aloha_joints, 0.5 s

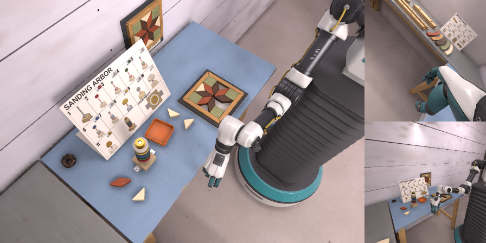R joints 32 -2 76 10 -72 -20, 608 -177 66, 0 0 -100, 94 34 0, 56, tips 15 11 124, 24 82 126, 6 82 126, -10 40 66, -21 39 59. Torso joints 390. Base. Camera 940 -83 1051, -37 -31 -88, -68 73 3
[0.563, -0.038, 1.318, 0.176, -1.259, -0.343, 0.58, 0.015, 0.011, 0.124, 0.024, 0.082, 0.126, 0.006, 0.082, 0.126, -0.010, 0.040, 0.066, -0.021, 0.039, 0.059, 0.390, 0.000, 0.000, 0.000]

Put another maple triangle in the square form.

[0.648, -0.142, 1.133, -0.037, -1.121, -0.130, 0.58, 0.015, 0.011, 0.124, 0.024, 0.082, 0.126, 0.006, 0.082, 0.126, -0.010, 0.040, 0.065, -0.021, 0.039, 0.059, 0.390, 0.000, 0.000, 0.000]
